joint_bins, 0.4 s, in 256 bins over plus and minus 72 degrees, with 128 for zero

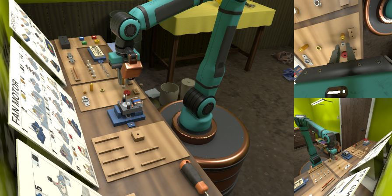R joints 3 -12 119 0 73 -83, 522 -25 35, 0 0 -100, -98 18 0, 20. Camera 964 728 565, -49 -66 -57, -82 56 7

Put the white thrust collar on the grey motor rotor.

128 128 130 128 126 128 47
